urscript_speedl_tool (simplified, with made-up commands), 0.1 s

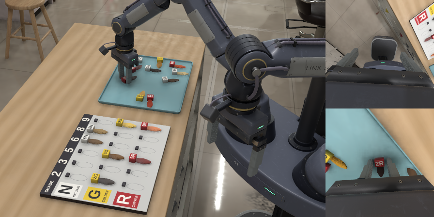R -114 886 1388, 0 100 0, -64 0 77, 36. L 163 595 656, 0 100 0, -59 0 81, 110. Camera 1748, 2 59 80, 100 -3 0

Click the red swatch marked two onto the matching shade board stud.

right: speedl(in_tool([0.000, 0.000, 0.000, 0.00, 0.00, 0.00]), a=5)
right: rq_move(255)
left: speedl(in_tool([0.000, 0.000, 0.000, 0.00, 0.00, 0.00]), a=5)
left: rq_move(0)
